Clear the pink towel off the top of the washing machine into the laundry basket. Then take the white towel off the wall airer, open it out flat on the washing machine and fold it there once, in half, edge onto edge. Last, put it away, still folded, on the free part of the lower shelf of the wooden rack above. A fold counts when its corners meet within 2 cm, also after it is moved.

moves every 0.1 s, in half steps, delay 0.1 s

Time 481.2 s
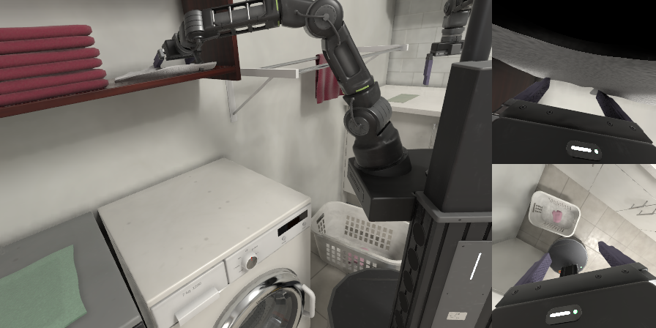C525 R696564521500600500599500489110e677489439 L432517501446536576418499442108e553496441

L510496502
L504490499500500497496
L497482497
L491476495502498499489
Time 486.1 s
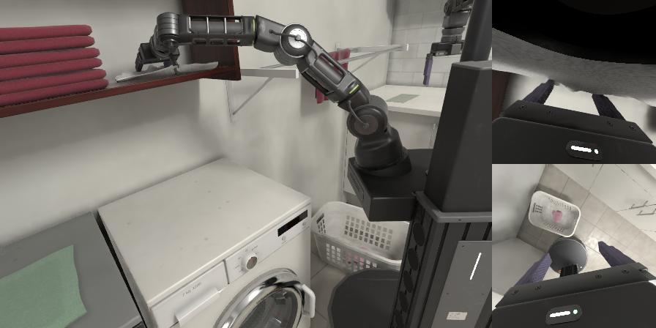C525 R696564521500600500599500489110e677489438 L415517493446537576418498443090e534510450

L495504491497492500500
L498504491497494500505
L497504490500494500500
L498504491500492500506
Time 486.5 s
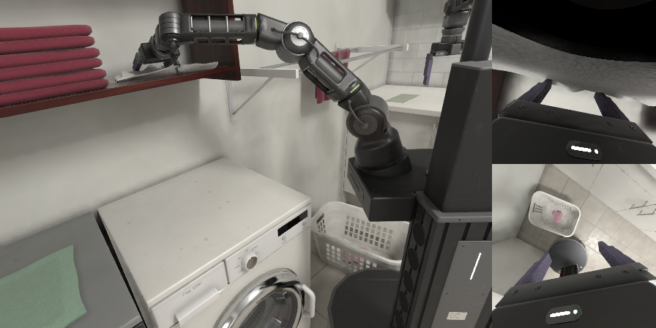C525 R696564521500600500599500489110e677489438 L415517492444537574420499440100e536509450

L498502491497492500500
L498504491497494500503
L496504493
L498502494497496500500
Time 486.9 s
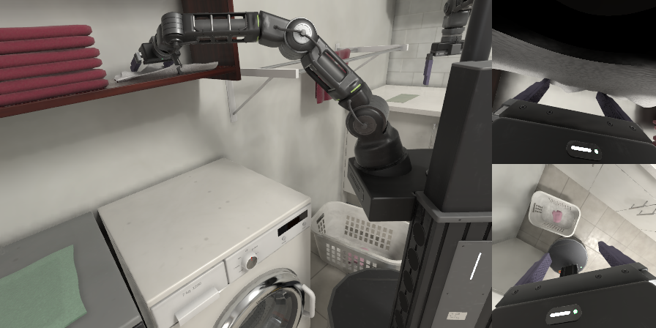C525 R696564521500600500599500489110e677489438 L414517491440537571423499436108e538507450

hold
L501504494
hold
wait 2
L499500496
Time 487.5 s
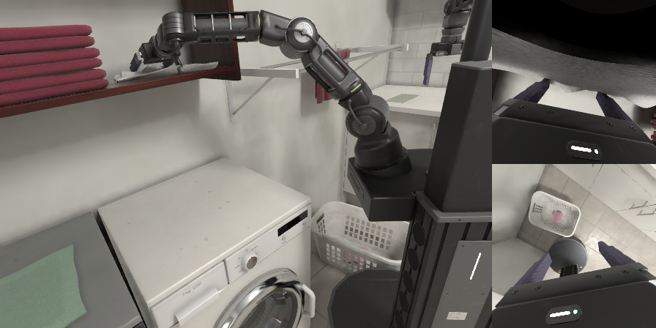C525 R696564521500600500599500489110e677489438 L414517491439537570424499435108e538506450

L501494494
L501486494499498498500
L503478495499498498490
L503474495500498500490
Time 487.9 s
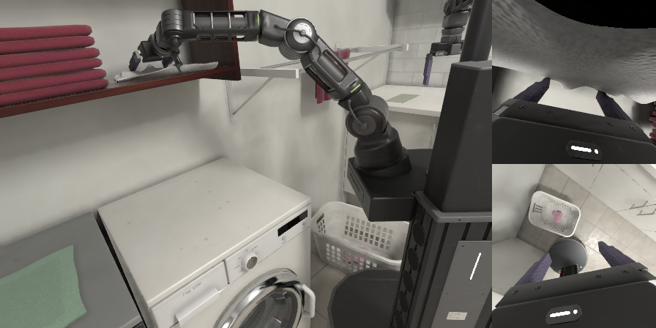C525 R696564521500600500599500489110e677489438 L414515490439538570424499435109e538507450

L503476495500498500478
L501484494500496500500
L498490494500494500471
L496492495500494500500
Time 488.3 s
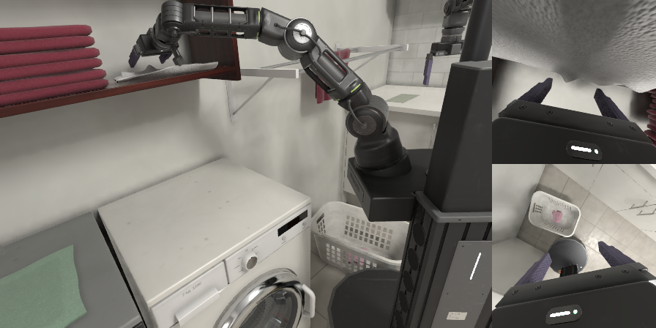C525 R696564521500600500599500489110e677489438 L413512489438538568426499433096e537507449

L498494494500494500462
L496496493500492500500
L496494493500492500464
L498496494499494498500
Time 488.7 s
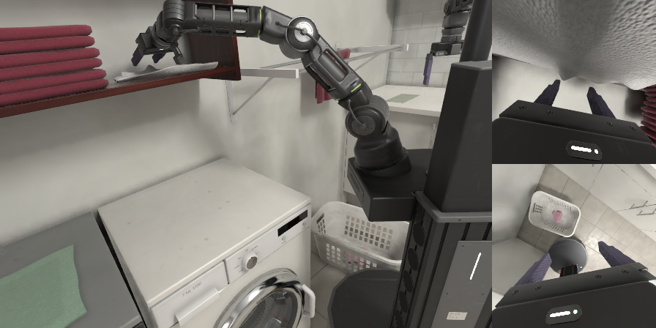C525 R696564521500600500599500489110e677489438 L412511488434538565430499429060e539506450

L496496493499492498465
L496496495500492500500
L498496494500494500471
L498496494500494500500
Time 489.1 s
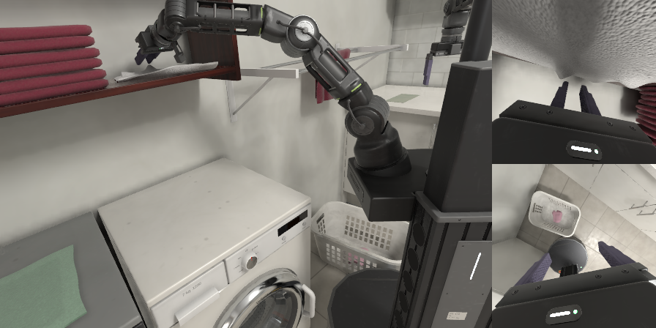C525 R696564521500600500599500489110e677489438 L411510487431539561434499425019e540505450

L498496494500494500481
L499496496500494500500
L502496496
hold
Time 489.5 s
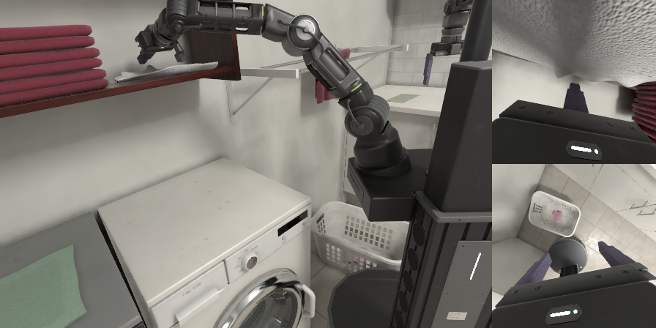C525 R696564521500600500599500489110e677489438 L410510486429540558437499423000e540505451

hold
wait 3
L503498500500502500510
L504498502502504499517
L505498503502506499500
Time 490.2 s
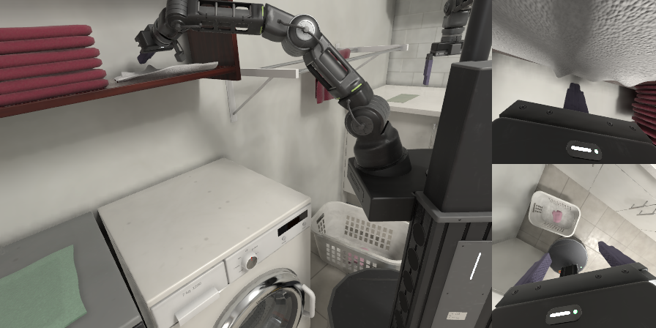C525 R696564521500600500599500489110e677489438 L410510487430540559436500423004e540505450

L508496506501510502526
L510498510501512502500
L510498510501512502522
L509498508501512502500
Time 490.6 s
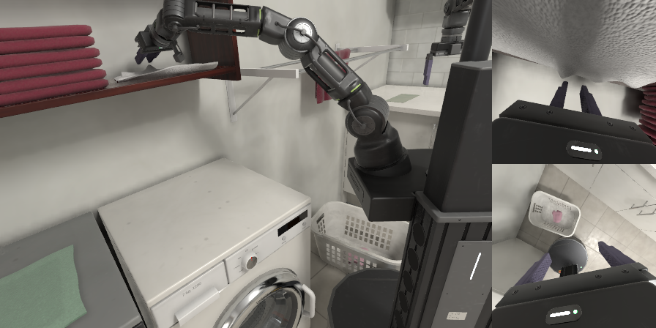C525 R696564521500600500599500489110e677489438 L411510488434539564431500428034e538507450

L508498509500512500518
L509498511500512500500
L510498510503512500517
L509498508503512500500
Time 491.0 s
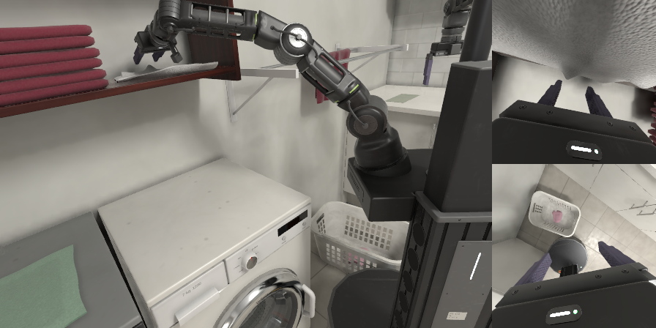C525 R696564521500600500599500489110e677489438 L413510491440539570424500435061e534510449

L508498506501512502510
L505504509501512502500
L503508510501510502500
L501514507498508501500
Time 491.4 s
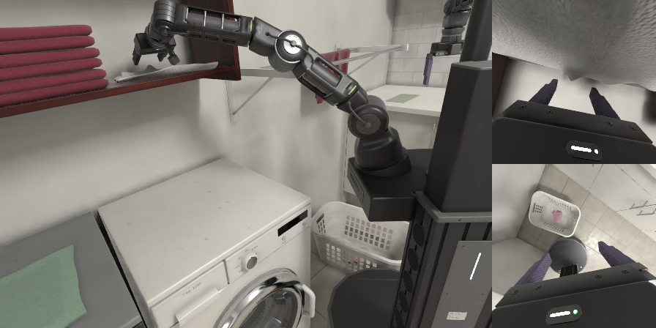C525 R696564521500600500599500489110e677489439 L413511493446538575419500442076e530514448

L499516506498508501500
L498516504
L500516503501502502500
L503512500
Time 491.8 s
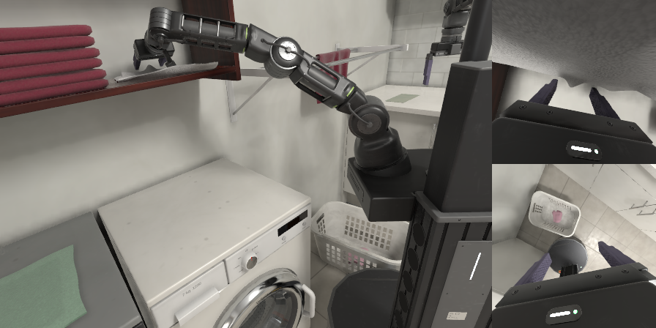C525 R696564521500600500599500489110e677489438 L413515495449538578416499445076e527518447

L504510499
L503508497
L503504497
L502502499
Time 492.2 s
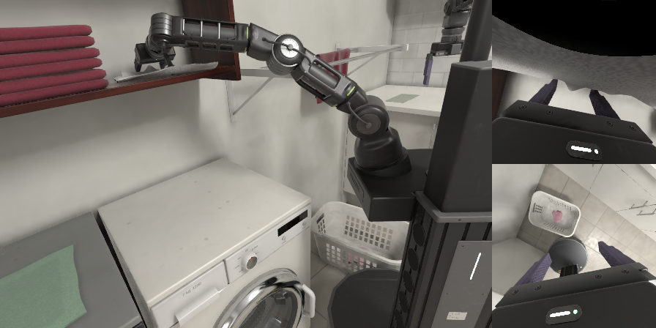C525 R696564521500600500599500489110e677489438 L413517495449537578416499446076e528516448

hold
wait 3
L503502497498500501500
L503502497498500501503
L502504499497500500500
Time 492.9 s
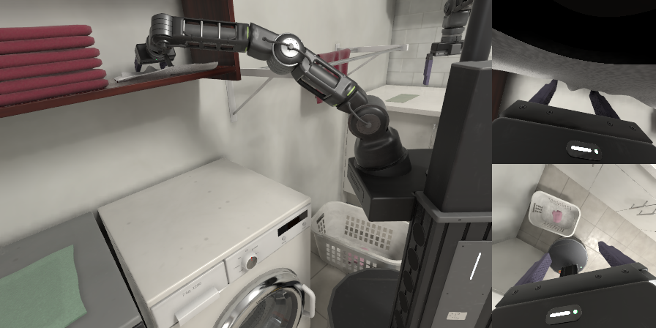C525 R696564521500600500599500489110e677489438 L413517495449537578416498446076e529515448

L500504497497502500506
L499504496498500501500
L499504496498500501504
L498504494
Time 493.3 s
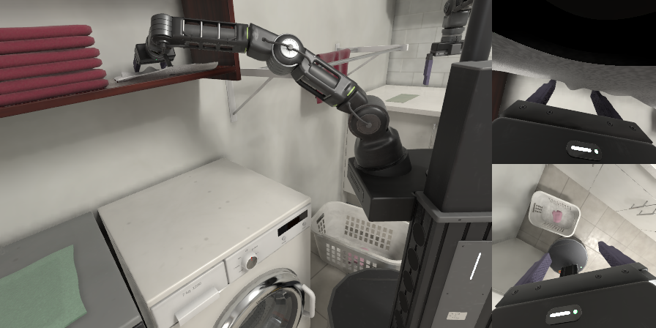C525 R696564521500600500599500489110e677489438 L413517495449537578416497446085e528516448

L498504494499498498505
L498504494
L499504496497500500504
L496504495
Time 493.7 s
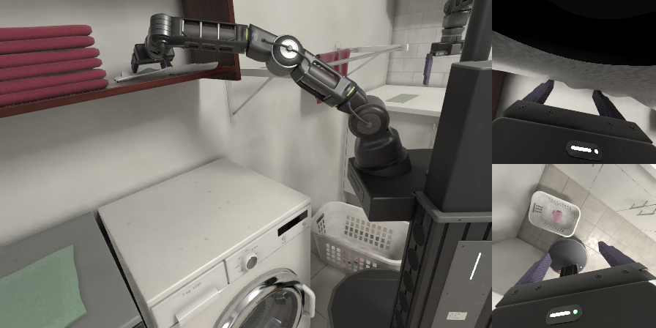C525 R696564521500600500599500489110e677489438 L412517494449537578416498446093e528517448

L496504495499498498505
L496504493
L498504494498500501504
L495504494
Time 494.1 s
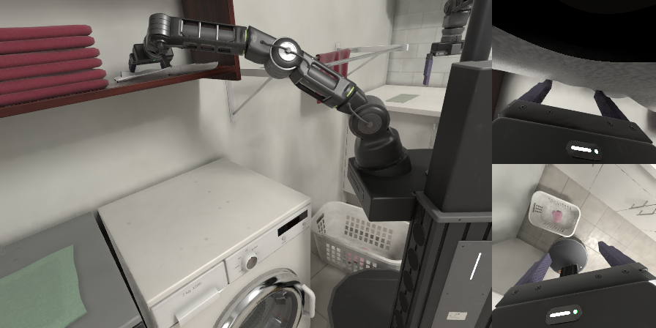C525 R696564521500600500599500489110e677489438 L411517493448537577416498445101e526518447

L498504494499498498505
L498504494
L498504494
hold
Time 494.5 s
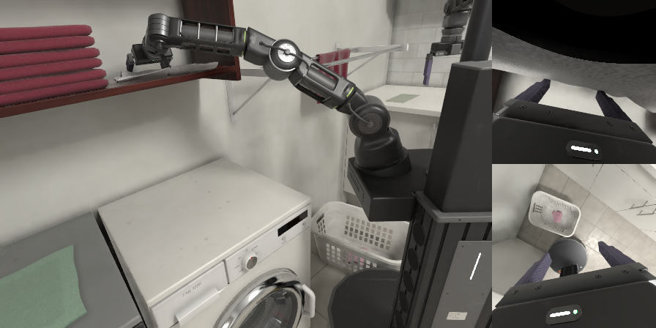C525 R696564521500600500599500489110e677489438 L410517493448537577417498445106e526519446

L498504494
hold
hold
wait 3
L500504497499498498500
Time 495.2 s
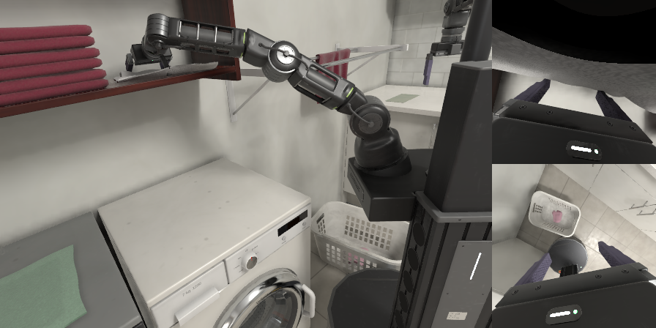C525 R696564521500600500599500489110e677489438 L410517492448537577417498445107e525520446

L499502498500496497500
L499502498502494496500
L499500498502492493500
L499498498502492493500
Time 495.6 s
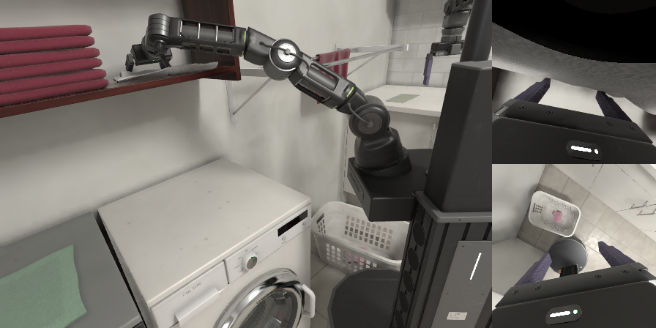C525 R696564521500600500599500489110e677489438 L410517493446537576419502442107e526519447

L499494498502492496500
L500488497500492497500
L501482494498492501500
L491480486497488503500
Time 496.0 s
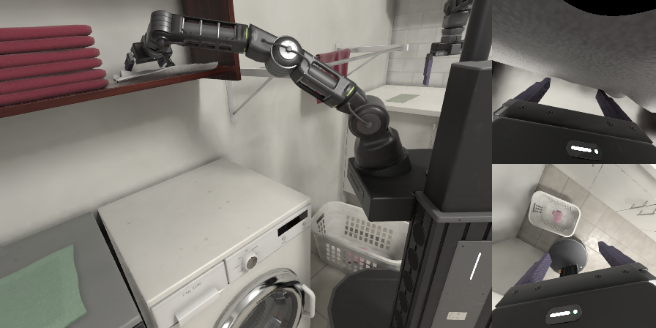C525 R696564521500600500599500489110e677489438 L409516493443537573422503438107e527517448

L483482476497482503500
L472486469497476503500
L468490464497472503500
L472494469498476501500
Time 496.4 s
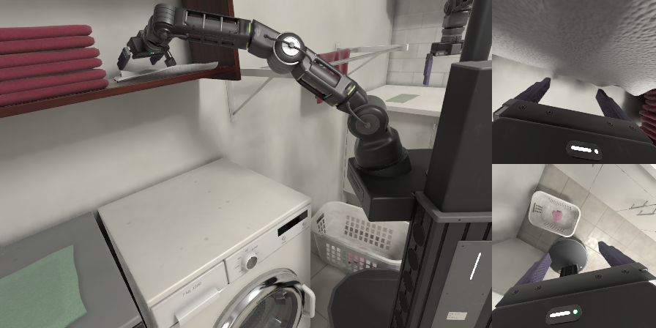C525 R696564521500600500599500489110e677489438 L403513486431538561434500425107e530515449

L482492478498484501500e498506510
L493496488498492501500
hold
L503496497
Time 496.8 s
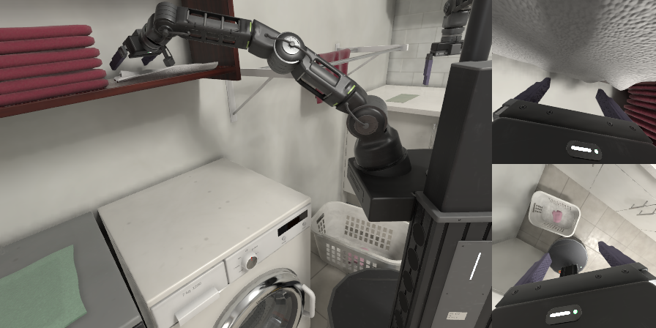C525 R696564521500600500599500489110e677489438 L400512483426538555440499420107e530515451

hold
hold
hold
L511494494500500500496
L521490488500500500486
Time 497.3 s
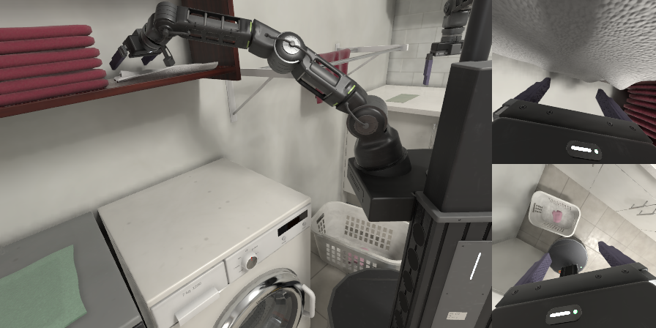C525 R696564521500600500599500489110e677489438 L400512483426538555440499420107e530515451

L536484478502502499500
L550480469500502497475
L562478462499502498500
L570478459499504498476
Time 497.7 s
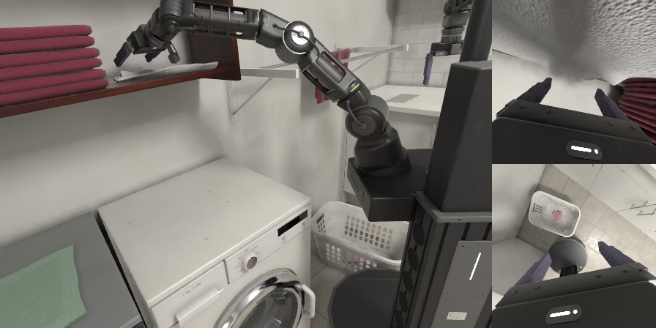C525 R696564521500600500599500489110e677489438 L407509479427538556439500421097e537507450

L574484455499504496500
L575490456499502496487
L575496456497502497500
L577498455496504495492
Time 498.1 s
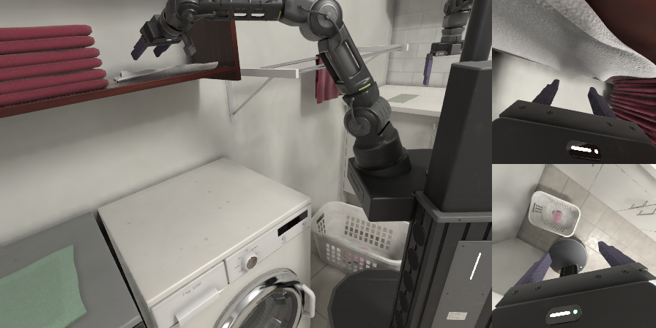C525 R696564521500600500599500489110e677489439 L422506470428540557438500422066e554495439

L577498455496504495500
L574498455496502495493
L575498456496502495500
L575498456496504495493
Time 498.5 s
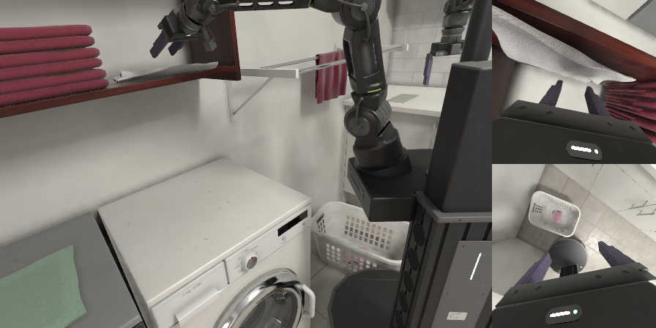C525 R696564520500600500599500489110e677489438 L441506459430543558436500423051e573491422

L575500456496504495500
L575502456496504495493
L575504456496504495500
L572508459498504494495
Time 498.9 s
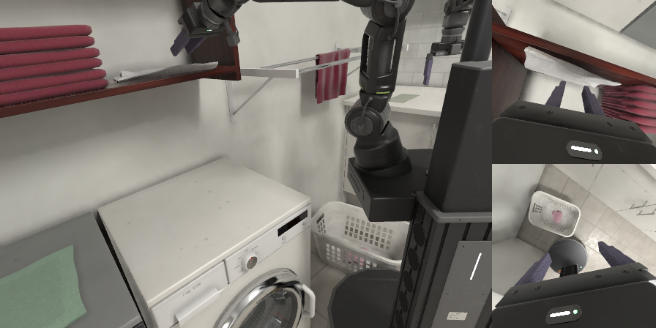C525 R696564520500600500599500489110e677489438 L458506449433546558434500425037e588491416

L565512462498506494500
L554514468496506495500
L539510478
L524506488499502498500
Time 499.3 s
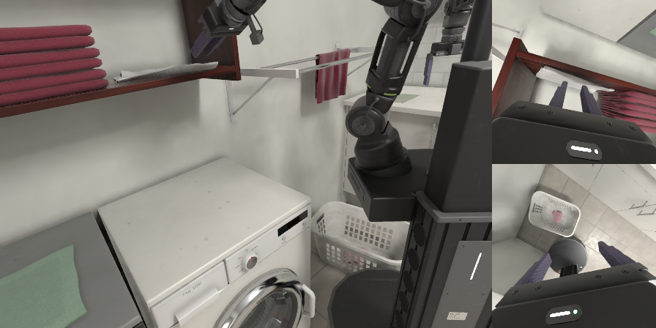C525 R696564520500600500599500489110e677489438 L471509441436549559432500427032e597493412

L511502494
L503500497499500498497
L500500500499500498497
hold
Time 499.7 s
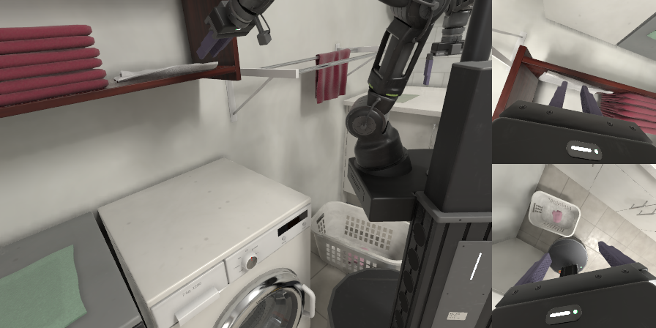C525 R696564520500600500599500489110e677489438 L473510440437550559432500427032e598493412

hold
hold
hold
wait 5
L487498503
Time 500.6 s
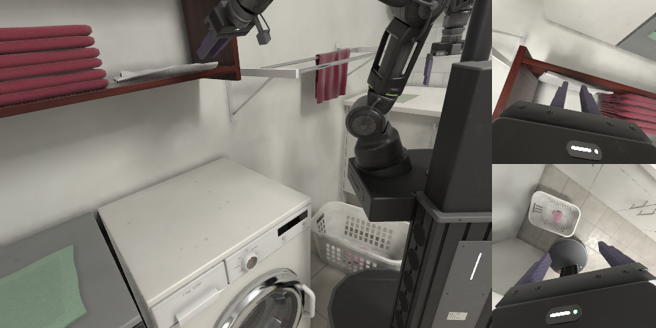C525 R696564520500600500599500489110e677489438 L473510440437550559431500427029e597493412

L471498506501498502500
L448498509501496502500
L429498511501494502497
L418496510501494502500
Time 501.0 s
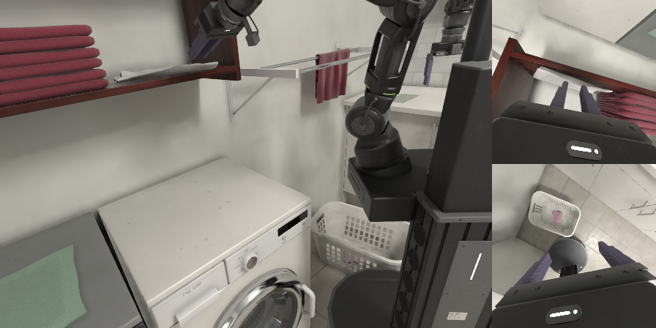C525 R696564520500600500599500489110e677489438 L464509442436550558433500426029e592492413

L416496512501494502500
L415494513503492503496
L416494512503492503497
L415496510503492503500
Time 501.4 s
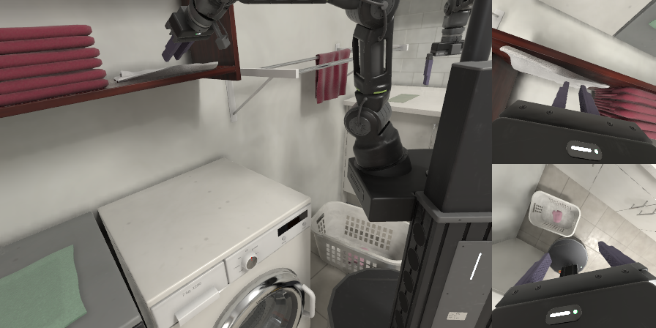C525 R696564520500600500599500489110e677489438 L445509445433549556436501423023e575491419

L418498510503492503500
L435496509500494503500e427516572
L454492510500496503500e434522590
L458494509501496504500e435532582
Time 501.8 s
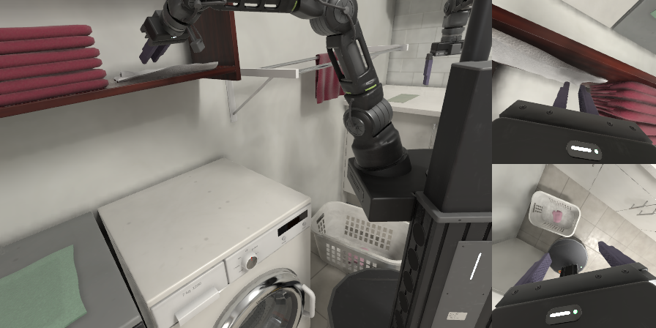C525 R696564520500600500599500489110e677489438 L428508448430548553439500420023e554495438

L453508505
L449510513503496503500
L446516513503494503500
L450518515501494502500
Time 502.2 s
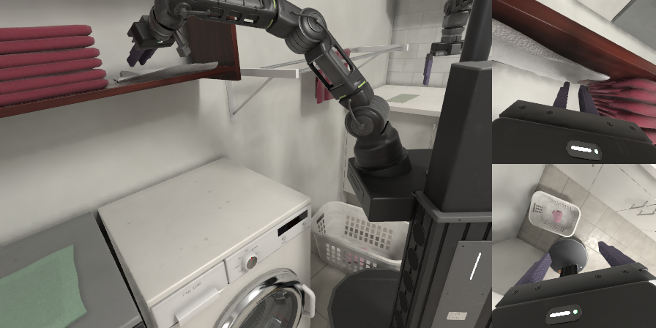C525 R696564521500600500599500489110e677489438 L418510450428547552442500419023e543502446

L453516518501494502500
L457514520503494503500
L464512519503496503500
L474508522503496503500
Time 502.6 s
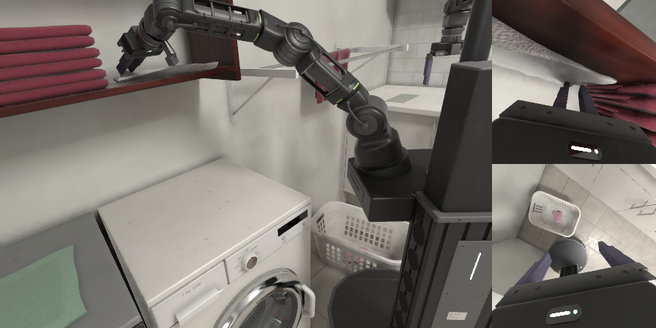C525 R696564521500600500599500489110e677489438 L406515455426545549445501416023e533511448

L481504521501496504500
L486502521501496504500
L488500520
L489498522501496502500
